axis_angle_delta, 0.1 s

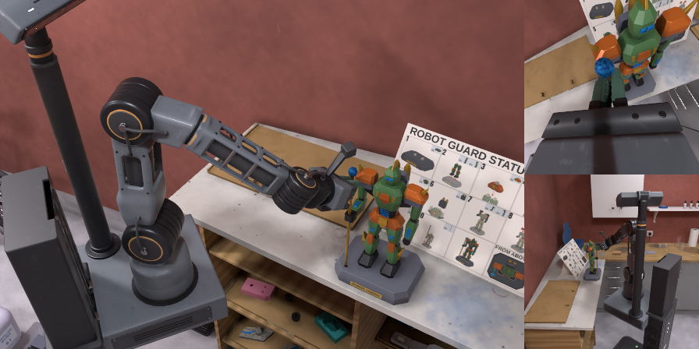R 482 -105 307, 82 30 -48, 34 -94 0, 6. Base. Camera -2 -905 1121, 26 72 -64, 93 -36 -4

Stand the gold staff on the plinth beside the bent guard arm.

position: 0.0 0.0 -0.5; rotation: -0.81 -0.03 -0.58 0.1; gripper: 0.0
base: 0.0 0.0 0.0
